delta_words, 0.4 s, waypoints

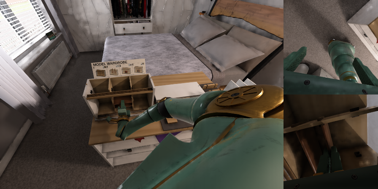R -129 575 475, -13 0 99, 0 -100 0, 5. L -439 349 -4, 0 100 0, 73 0 68, 110. Base. Head -43 46. Camera 1482, 0 72 69, 100 0 0

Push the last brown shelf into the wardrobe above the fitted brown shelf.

R left 1 up 1 away 5 tipaway 0 close 5 L right 0 B500500500 E501500
